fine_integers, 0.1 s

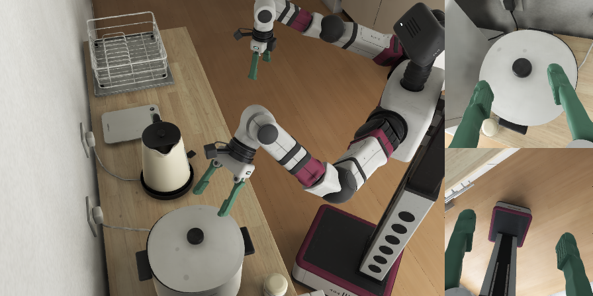R 526 37 255, 0 0 -100, 0 -100 0, 100. L 363 646 336, 20 64 -74, 96 -30 0, 70. Camera 77 1122 1126, 32 -59 -74, -87 -49 1
52577,3703,25470,31411,0,-3,10000,36318,64626,33603,-20840,-15355,-7994,6954

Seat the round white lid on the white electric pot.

52591,3692,25470,31414,-2,0,10000,36426,64707,33574,-20840,-15364,-7988,6954
